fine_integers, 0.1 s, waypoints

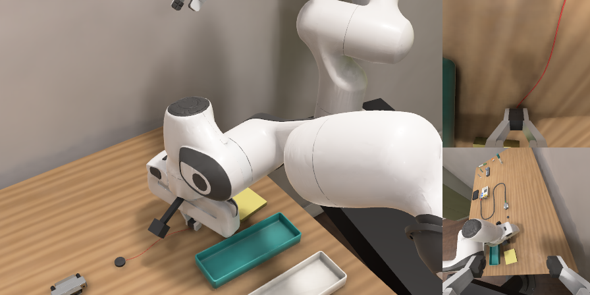R 436 -379 374, 69 30 -66, 6 -93 -37, 80. L 513 -177 16, 1 0 -100, 49 -87 1, 0. Camera 715 443 756, -30 -70 -64, -92 39 0
43638,-37884,37428,-25668,1191,-10395,8000,51294,-17687,1567,30339,7978,117,0

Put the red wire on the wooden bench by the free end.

43638,-37875,37432,-25668,1191,-10396,8000,51121,-17663,1428,30303,7993,206,0
